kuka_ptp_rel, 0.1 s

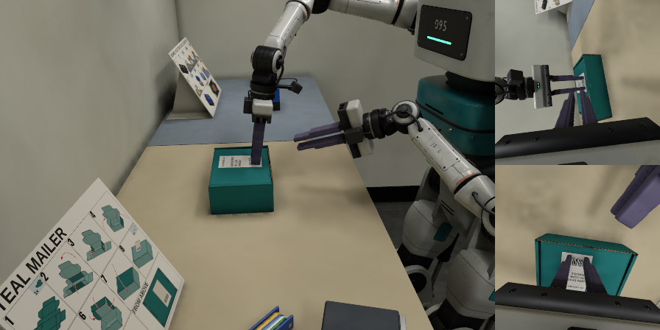R joints 106 19 -126 82 -76 59 64, 553 -124 890, 14 -2 -99, 12 99 0, 30. L joints 16 17 -63 126 -24 -62 -38, 444 -64 946, 83 -45 -32, -34 4 -94, 14. Torso joints 376. Base. Camera 688 931 1358, -10 -90 -42, -99 13 -5

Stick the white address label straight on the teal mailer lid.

R: GRIP(29.9)
